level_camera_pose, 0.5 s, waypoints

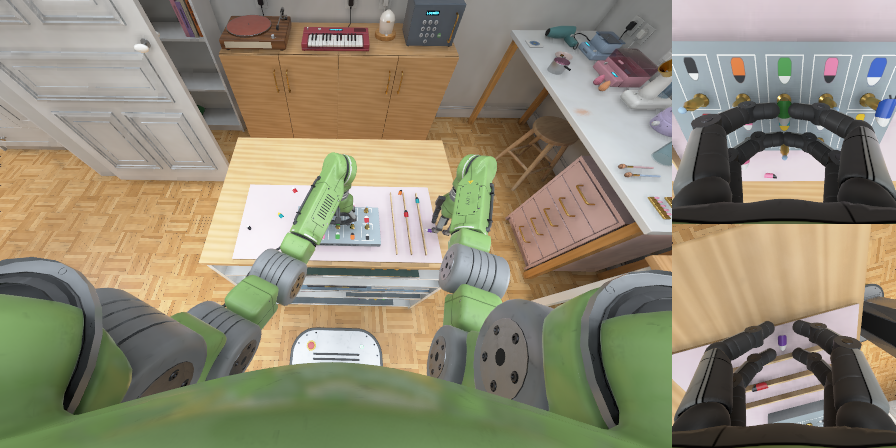R 360 730 398, -3 99 -11, -23 -11 -97, 19, tips 18 -18 146, 18 18 147, -18 18 147, -18 -18 146. L 7 729 421, 0 100 -3, -100 0 5, 8, tips 19 11 129, 18 -12 129, -18 -6 130, -18 6 130. Base. Camera 783, 0 87 49, 100 0 0
R590682350497599489477489403019t500500500i500500500m500500500r500500500 L502682355500600497400500505008t500500500i500500500m500500500r500500500 B500500500

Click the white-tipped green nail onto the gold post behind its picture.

R590677350498599490467489406019t500499500 L502682355499600497400499505000t500497500i502505500m500505498r500496498 B500499500
